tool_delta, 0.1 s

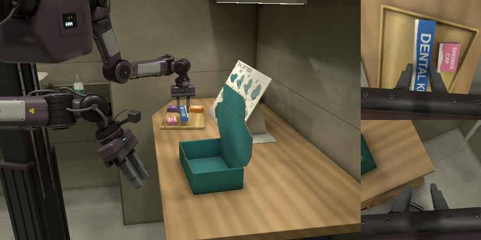R -111 418 726, 50 86 -13, -22 -1 -97, 36. L 1 496 1491, 0 100 0, -100 0 -6, 31. Base. Camera 556, -1 34 94, 100 3 0

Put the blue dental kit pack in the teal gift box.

R500500500500500500500 L519499491505500499497 B500500500
